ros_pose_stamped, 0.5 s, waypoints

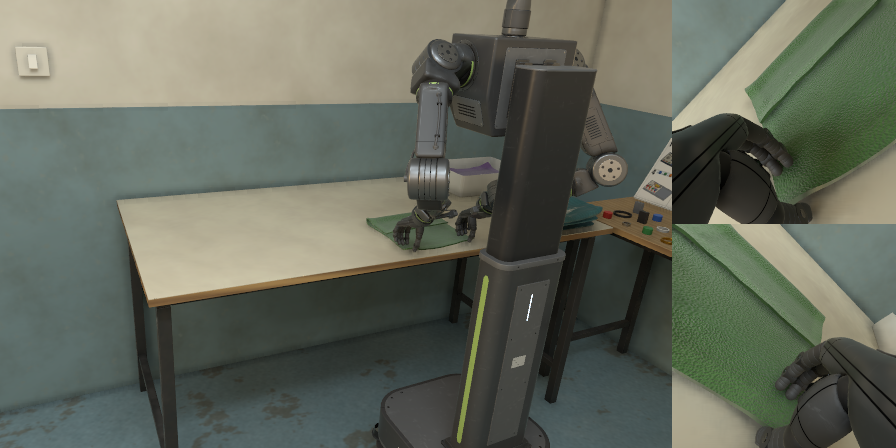R 200 -73 17, 6 0 -100, 100 0 6, 35, tips 13 16 104, 18 63 105, 3 63 105, -11 63 102, -23 66 92. L 194 138 17, 5 1 -100, -100 0 -5, 35, tips 13 -16 104, 18 -63 105, 3 -63 105, -11 -64 102, -23 -65 92. Base. Camera -1074 1058 658, 83 -43 -36, -44 -89 6
right_pose: {position: {x: 0.1996, y: -0.0729, z: 0.0167}, orientation: {x: 0.708, y: 0.706, z: 0.021, w: 0.019}}
right_gripper: {position: 0.0351}
right_thumb: {thumb_x: 0.0129, thumb_y: 0.0156, thumb_z: 0.1044}
right_index: {index_x: 0.0177, index_y: 0.0635, index_z: 0.1051}
right_middle: {middle_x: 0.0031, middle_y: 0.0632, middle_z: 0.1054}
right_ring: {ring_x: -0.0106, ring_y: 0.0635, ring_z: 0.1020}
right_little: {little_x: -0.0228, little_y: 0.0656, little_z: 0.0916}
left_pose: {position: {x: 0.1945, y: 0.1379, z: 0.0167}, orientation: {x: -0.707, y: 0.706, z: -0.017, w: 0.020}}
left_gripper: {position: 0.0348}
left_thumb: {thumb_x: 0.0126, thumb_y: -0.0157, thumb_z: 0.1044}
left_index: {index_x: 0.0177, index_y: -0.0629, index_z: 0.1051}
left_middle: {middle_x: 0.0033, middle_y: -0.0633, middle_z: 0.1054}
left_ring: {ring_x: -0.0105, ring_y: -0.0636, ring_z: 0.1022}
left_little: {little_x: -0.0234, little_y: -0.0654, little_z: 0.0916}
base: {forward: 0.0000, left: 0.0000, turn_left: 0.000}

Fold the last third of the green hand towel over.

right_pose: {position: {x: 0.2000, y: -0.0732, z: 0.0100}, orientation: {x: 0.707, y: 0.706, z: 0.022, w: 0.019}}
right_gripper: {position: 0.0352}
right_thumb: {thumb_x: 0.0128, thumb_y: 0.0157, thumb_z: 0.1045}
right_index: {index_x: 0.0177, index_y: 0.0634, index_z: 0.1051}
right_middle: {middle_x: 0.0040, middle_y: 0.0630, middle_z: 0.1051}
right_little: {little_x: -0.0232, little_y: 0.0648, little_z: 0.0922}
left_pose: {position: {x: 0.1937, y: 0.1377, z: 0.0095}, orientation: {x: -0.707, y: 0.706, z: -0.017, w: 0.020}}
left_gripper: {position: 0.0355}
left_thumb: {thumb_x: 0.0125, thumb_y: -0.0158, thumb_z: 0.1044}
left_index: {index_x: 0.0178, index_y: -0.0628, index_z: 0.1058}
left_middle: {middle_x: 0.0028, middle_y: -0.0640, middle_z: 0.1050}
left_ring: {ring_x: -0.0105, ring_y: -0.0637, ring_z: 0.1022}
left_little: {little_x: -0.0233, little_y: -0.0654, little_z: 0.0916}
